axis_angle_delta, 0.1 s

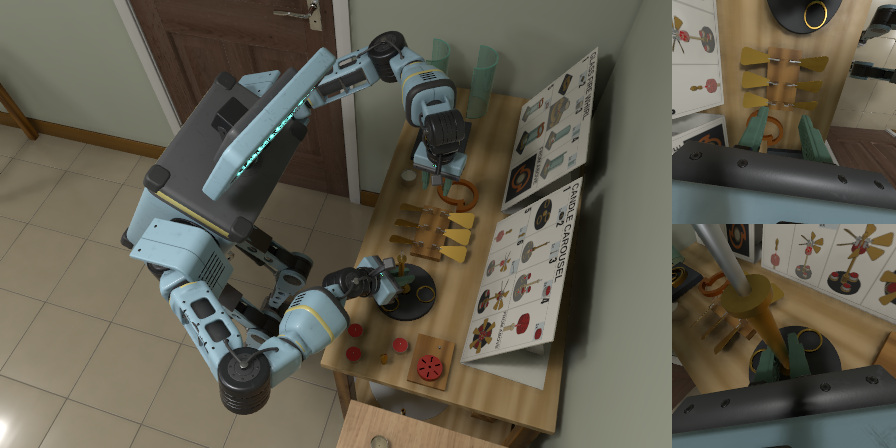R 539 -19 91, 52 64 -57, 78 -63 0, 13. L 547 177 209, -1 0 -100, -100 6 1, 41. Base. Camera 707 -661 1311, -26 49 -83, 92 37 -7

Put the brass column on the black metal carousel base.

right position: 0.2 0.3 -0.2; gripper: 0.8
left position: 0.0 0.0 0.0
base: 0.0 0.0 0.0
